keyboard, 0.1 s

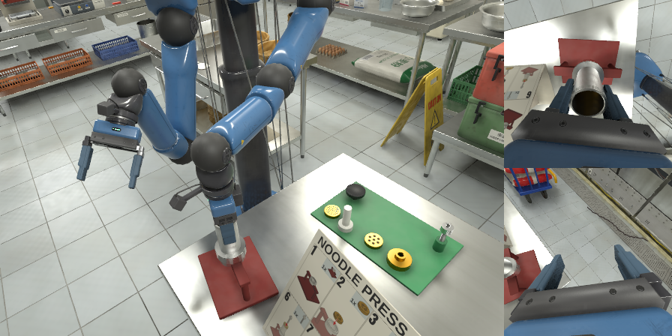R -356 444 535, -20 62 -76, -93 -35 -4, 94. L -110 585 495, 0 100 0, -25 0 97, 52. Base. Camera 780, -6 63 77, 100 9 0

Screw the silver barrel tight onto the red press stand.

L> e12 x11
